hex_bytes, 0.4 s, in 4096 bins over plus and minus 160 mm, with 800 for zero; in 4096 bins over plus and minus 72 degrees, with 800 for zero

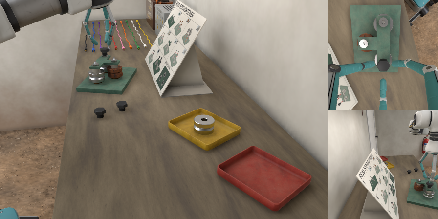R -235 324 1200, 0 100 0, -79 0 62, 43, tips 0 -28 199, 24 14 200, -25 14 199. Base. Camera 465, 0 46 89, 100 0 0

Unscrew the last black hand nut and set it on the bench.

7FF7FC92D800800800BFF800800800800800800800800800800800800
